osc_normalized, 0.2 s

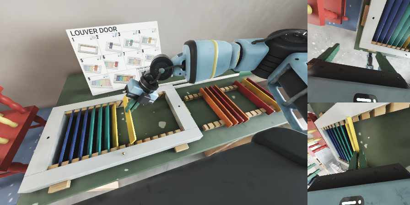R 464 8 919, -6 64 -77, 0 -77 -64, 5. L 341 351 1029, 0 0 -100, 0 -100 0, 110. Base. Camera 204 -21 1257, 61 -18 -77, -28 -96 0

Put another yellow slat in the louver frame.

[0.000, 0.003, -0.001, 0.004, 0.001, 0.001, 1.00, 0.000, 0.000, 0.000, 0.000, 0.000, 0.000, -1.00, 0.000, 0.000, 0.000]
